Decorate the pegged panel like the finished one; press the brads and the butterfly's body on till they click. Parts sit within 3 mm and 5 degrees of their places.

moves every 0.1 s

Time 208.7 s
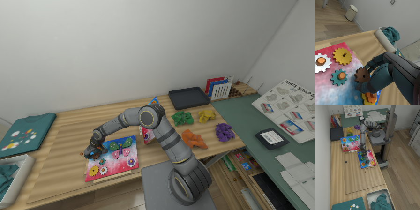C546 R401668306500600500408500462039t513512604i518564605m503564605e492579314

R486507482
R494504492500498500500
hold
hold
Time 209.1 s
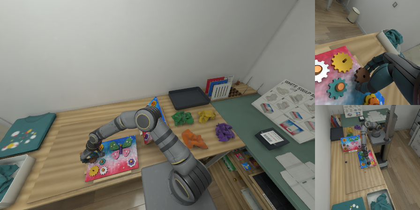C546 R398670303500600500409500459039t513512604i518564605m503564605e488582313

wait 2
R501499500t500520496
R500500500
R499502500500499500500
R499504500500498500500
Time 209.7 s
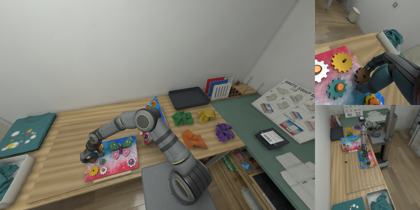C546 R398670303500600500409500459039t512512604i518564605m503564605e488582313

R499505500
R500506500
R501506500
R501506501
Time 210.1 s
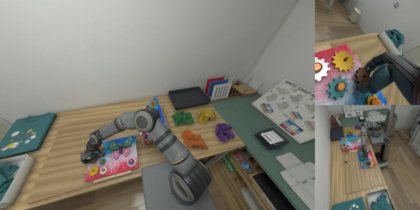C546 R398672303500600500409500458039t512512604i518564605m503564605e487584314

R501506500
R501506500
R501506500
R500505501
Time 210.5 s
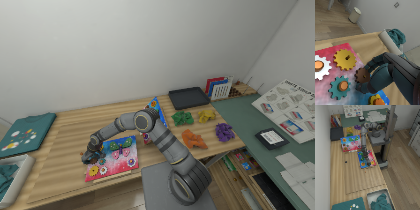C546 R398675302500600500409500458039t512512604i518564605m503564605e486586314

R500503501
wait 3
Rt501511499i500493499m500496499
Rt500501500i500499500m500499500
Rt500499500i500501500m500501500
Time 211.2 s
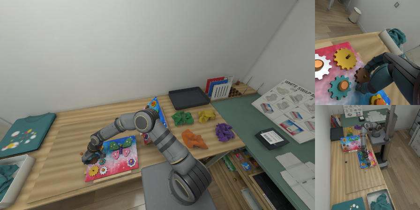C546 R397675303500600500409500458041t512510605i518564606m503564605e486586314

Rt500499500i500502500m500502500
R501497500t500499500i500502500m500503500
R501494500t500498500i500503500m500503500
R501487500t500497500i500504500m500504500
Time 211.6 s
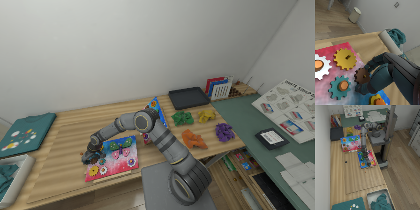C546 R398675302500600500409500458045t512509605i518566606m503566606e486586314

R501482501t500499500
R501485501
Rt501501500
hold
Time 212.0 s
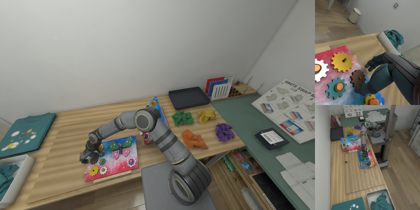C546 R398670303500600500409500458050t512507605i518570606m503570605e487583313

R501499500
Rt500501500
R500499500t500503500i500498500m500497500
R497499502500503500500t500508500i500492500m500491500
R493498504500508500500t500512500i500488500m500488500
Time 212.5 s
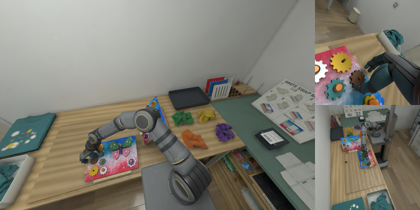C546 R397670303500600500409500458043t513511605i518567606m503566606e487583313

R484495507500516500500t500511500i500490500m500494500
R475493511500524500500t500504500m500495500
R464495515500529501500t500503500
R455500519500532501500t500502499i500497499m500498499
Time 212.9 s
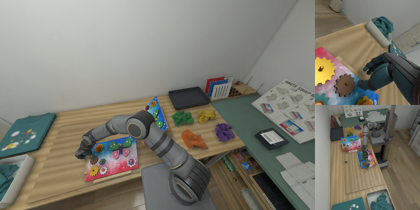C546 R387669307501600500401501486025t513520605i518557606m503558606e481582306

R450504521500529501500t501509498i500493498m500496499
R451507519500525501500t500501500i500499500m500499500
R463510514501517501500t500506499i500497500m500498500
R476511509501510501500t499497501i500504501m500501500
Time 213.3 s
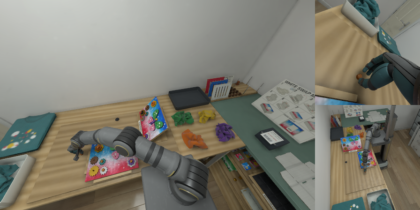C546 R373671313500600499401501512018t513524604i518554605m503556605e470593295

R489508505501505501500
R496504503
R499501501i500501500
hold
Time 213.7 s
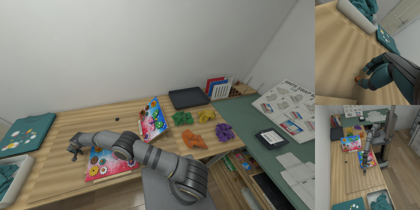C546 R370673314500600500401500517022t512522605i518557605m503556605e468599293

hold
R501503500
R501507500
R501511501
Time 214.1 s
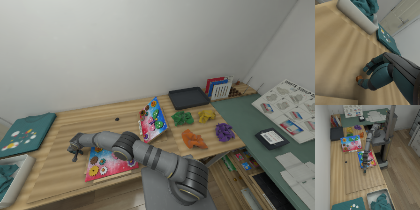C546 R370675314500600500401500517022t512522605i518557605m503556605e467599293

R501512501
R501511501
R501510500
R501506500
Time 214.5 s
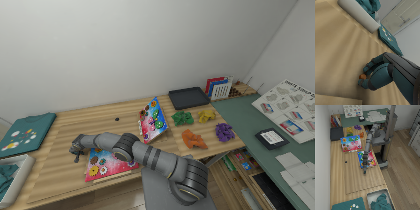C546 R370679314500600500401500517022t512522605i518557605m503556605e467602294

R501504500
hold
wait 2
Rt500504500i500497500m500498500
Rt500506500i500495500m500496500
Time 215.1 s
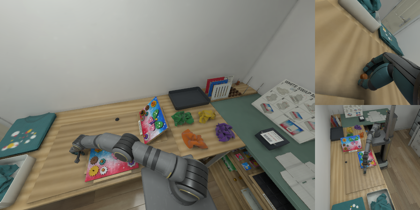C546 R370680314500600500401500517021t512522605i518556605m503556605e467603294

Ri500495500m500496500
Rt500505500i500495500m500496500
Rt500505500i500495500m500496500
Rt500501500i500495500m500495500
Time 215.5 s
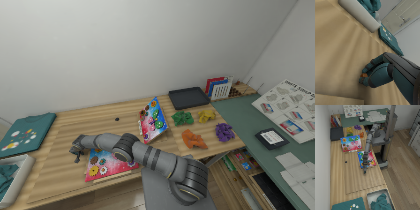C546 R370680314500600500401500517011t512527605i518550606m503552605e467603293

Rt500504499i500498499m501500500
Rt501509497i500496498m501499499
Rt501514495i499494497m500498498
Rm500496498
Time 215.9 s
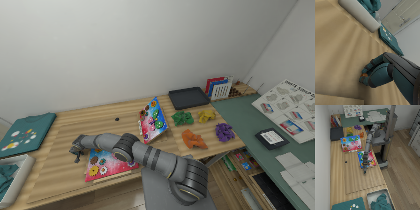C546 R370680314500600500401500517008t513529604i518549605m504552605e467603293

R501498500t501512496i499493498m500495498
R501491500t501507498i500495499
R503483500500499500500
R510471498500493500500
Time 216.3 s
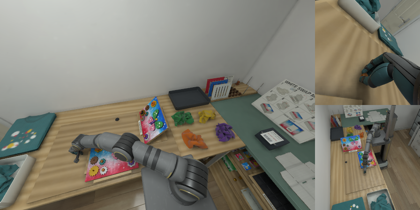C546 R370678314500600500401500516008t513529604i518549605m503552605e467601294

R519464494500484499500t500508498m500496499
R534471488500474499500
R546484482500466500500t500510497i499495498
R555493478499463500500t500511497i499494498m501495498
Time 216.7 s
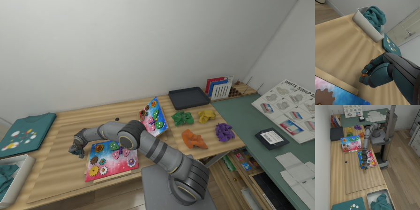C546 R382669311500600500400501491008t513529605i518549605m503552606e478588303

R556496477499465501500t501512496i499493497
R547500481499474500500
R534503486500483500500
R519504493500491500500i500494498m500494497
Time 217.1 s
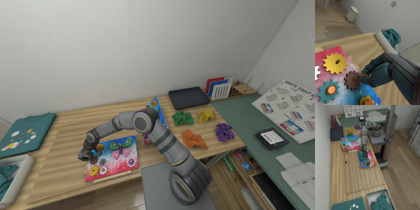C546 R396669303500600500409500459008t513530605i517548605m504552606e486582312

Rt501510497i500495499m500495498
R503501500t500508498i500496499
R501500500499499499500m500496498
Rt500508497
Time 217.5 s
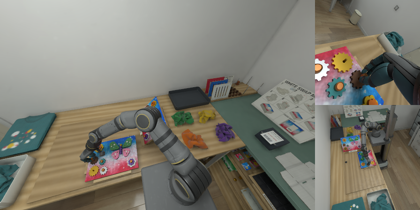C546 R398669302500600500410500456008t513529605i518548605m503551605e488583313

R501499500
hold
hold
R501501500
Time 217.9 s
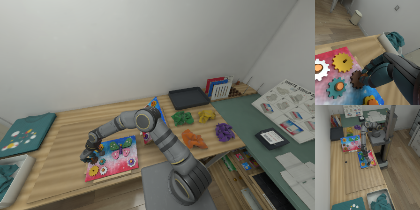C546 R398669302500600500411500455008t513529604i518548605m503551605e488583313

R501503500
R502505500
R501506500
R501506500
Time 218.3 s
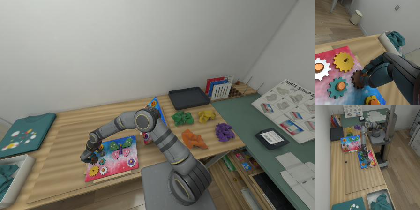C546 R398671302500600500411500455008t513529604i518548605m503551605e487583313

R501505500
R501505501
R501504501
R501503501
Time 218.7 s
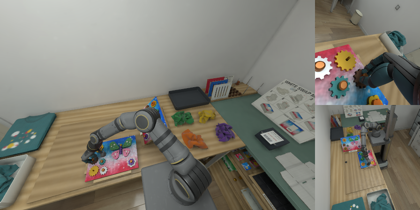C546 R398673302500600500411500455008t513529604i518548605m503551605e487585314

hold
hold
Rt500506498i500497499m500497499
R501499500t500502500i500499500m500499500
R501498500t500499500i500501500m500501500
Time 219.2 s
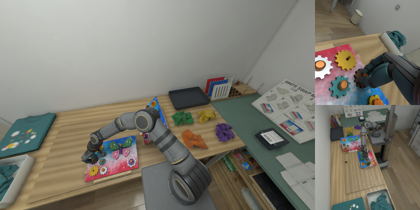C546 R398673302500600500411500455009t513528604i518548605m503551605e487585314

R501497500t500499500i500502500m500501500
R501496500t500498500i500502500m500502500
R500494501t500498500i500503500m500503500
R500493501t500496500i500506500m500505500
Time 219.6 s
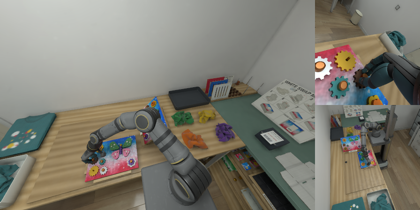C546 R398672302500600500411500455013t512526605i518551605m503554605e487584314

R500492501t500496500m500503500
R500492500
R499493499m501500500
R498494499
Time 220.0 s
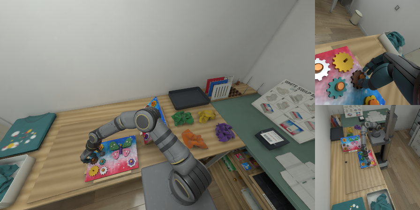C546 R398670302500600500411500455021t512523605i518556605m503557605e487583313

R496496499
R495497499
R494498499
R494499499
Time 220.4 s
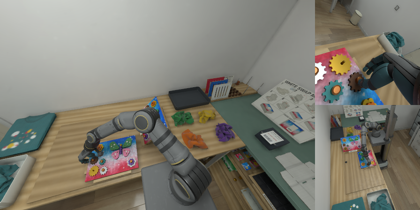C546 R396669302500600500411500455021t512522605i518556605m504557605e486583312

R494500499
R494500499
R495501499
R496502500
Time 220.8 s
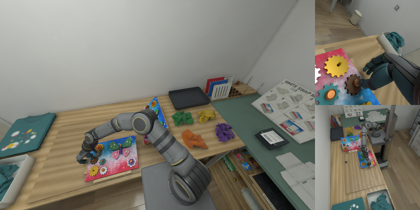C546 R394669301500600500411500455021t512522605i518556605m504557605e485585311

R498504499
R500505500
R501505500
R501506501
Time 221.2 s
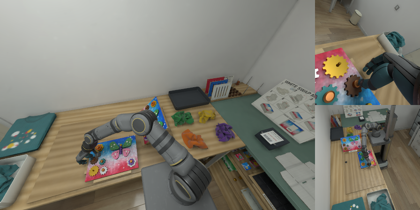C546 R395670302500600500411500455021t512522604i518556605m504557605e486586312

R501508501
R501511500
R501513500t500499500
R501514500
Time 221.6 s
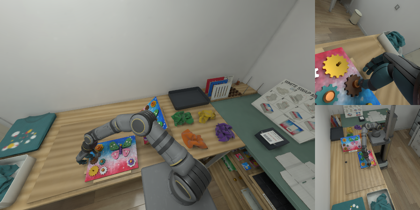C546 R395671302500600500411500455022t512522604i518556605m504557605e485586312

R501516500
R501518500
R499501501500500500500
R500501501t501500502
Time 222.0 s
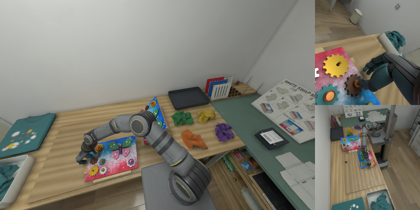C546 R394671302501600501411502455021t512522603i518556605m504557605e484586312

hold
hold
hold
R501502500
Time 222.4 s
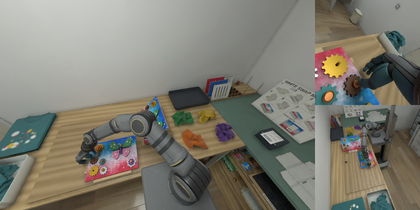C546 R395670302501600501411501455022t513522605i518556605m504557605e485586312

Rt499500500
R502500500499500501500t499494500i499506500m500505500
R503497500t499490499i499509500m500508500
R503492501t500488499
R502485502t500492499i500504500
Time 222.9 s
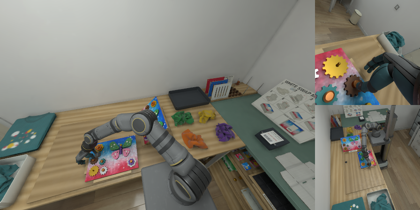C546 R393669301500600500410500455039t513512604i517564606m504564605e484585311

R503479512500505501500t500499500
R506475525500513501500t500502500
R510479541500522500500
R512486553500528500500
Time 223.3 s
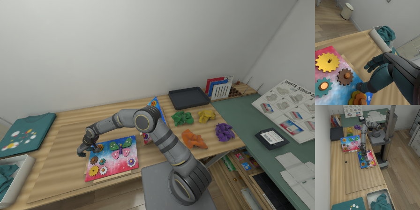C546 R395662308500600500406500467039t513513604i518565606m504565605e488579311

R513494560500530500500
R514499563500530500500
R515501564500529500500
R515503563500528500500
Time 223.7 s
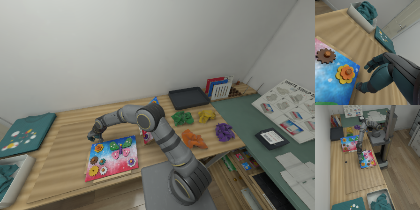C546 R400662332500600499400500507039t513513604i518565606m504565605e490576310

R514503563501527500500
R514505563501526500500
R514505563501524500500
R514505563500522500500
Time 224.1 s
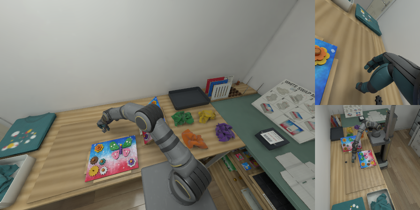C546 R404663354500600500407500536039t513513604i518565606m504565605e489578311

R514506563500521500500
R514507562500520500500
R514512559501519500500
R513518554501517500500
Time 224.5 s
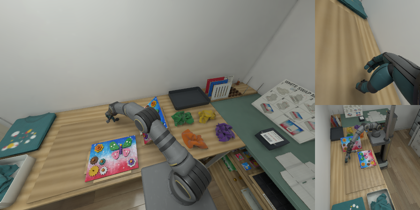C546 R409667375500600499418501557039t513513604i518565606m504565605e487587314

R510521542501512500500
R507521527
R504515514
hold
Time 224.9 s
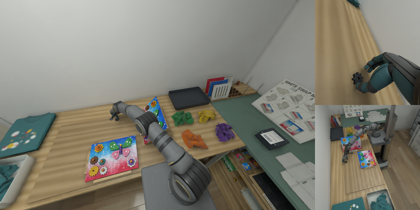C546 R411673384500600500423500564039t513513604i518565606m504565605e485597318

hold
R501500500
R501500500500501500500
hold
hold
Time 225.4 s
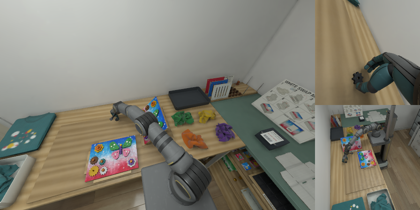C546 R411674384500600500423500564039t513513604i518565606m504565605e485598318

R501503500
R501507499500500501500
R500512499
R501513499
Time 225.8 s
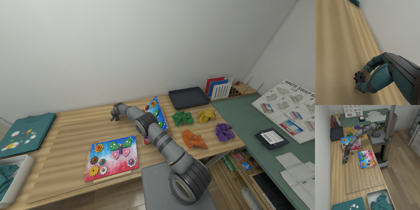C546 R411676384500600500424500564039t513513604i518565606m504565605e485599318

R501513500
R501510500
R501507500
R500503500
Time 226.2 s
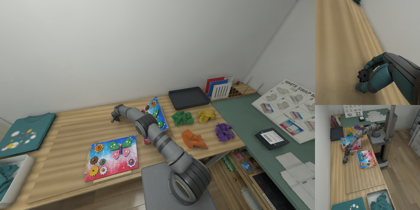C546 R411680384500600500424500564039t513513604i518565605m504565605e484602318

R500501500
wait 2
Rt500503500i500497500m500497500
Rt500505500i500495500m500495500
hold
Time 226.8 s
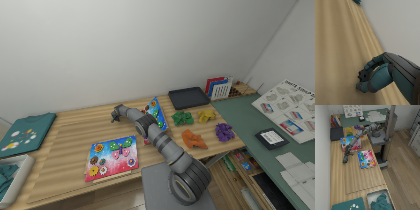C546 R411680384499600500424499564037t513514604i517564606m504563605e484602318

Rt500504500i500494500m500495500
Rt500504500i500494500m500495500
Rt500504500i500494500m500498500
Rt500499500i500493500m500501500
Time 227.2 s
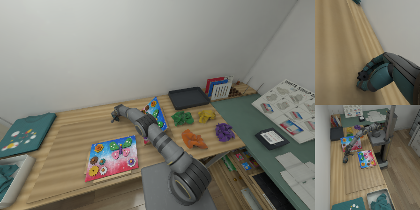C546 R411680384499600500424499564028t513517605i518558606m504558606e484602318

Rt500505499i500496499m500498499
R502501500t501512497i500492497m500495498
Rt502520495i500489496m500493498
R502499500t502520495i499488496m500493498
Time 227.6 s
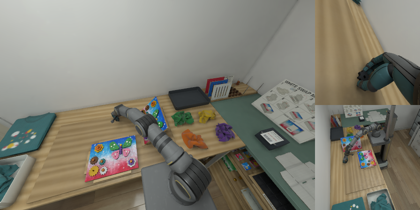C546 R411680384499600500424499564026t513518604i518556605m504558605e484602318

R501494500
R501485498i499488496
R500471492500503500500t501519495
R499461482500507500500t501516496i500490497m500494498
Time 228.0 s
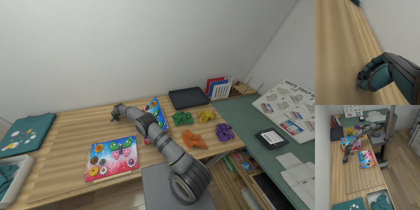C546 R411676383500600500424500565025t513519604i518556605m503557605e484598317

R497461466500515499500t501514497i500492498m500495499
R497469452500522499500
R497480443500527500500i499491498
R497488439500529500500t501517496i499490497m501494498
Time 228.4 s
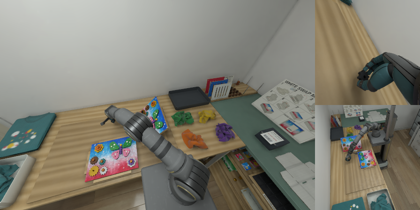C546 R410666371500600500437500577026t513519604i518556605m503558605e478582301

R497494437500528500500t501518495i499488496
R496498436500527500500t501519495m501493498
R496499436501526500500
R495501435501525500500
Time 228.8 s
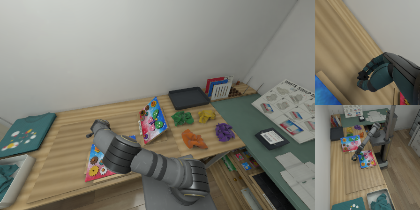C546 R408664347500600499469500595025t513519604i518556605m504558605e471580277

R495501435501523500500
R495502435500522500500
R495501435500521499500
R495501435500520499500
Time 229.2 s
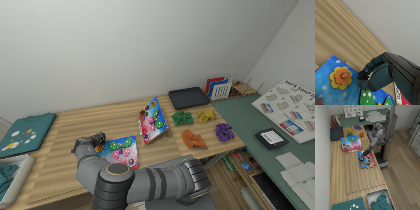C546 R408664325499600500495500600025t513519604i518556605m504558606e472583260

R496501435500519499500
R496500436500518500500
R496501438500517500500
R496503443499515500500
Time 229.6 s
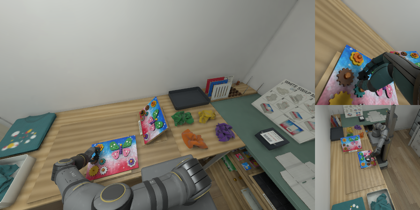C546 R407665305499600501515499599025t513519604i518556605m504558606e473588250

R497506455499511500500e499517486
R498507469499507500500t500514497i500492498m500495498
R500506484
R500503494
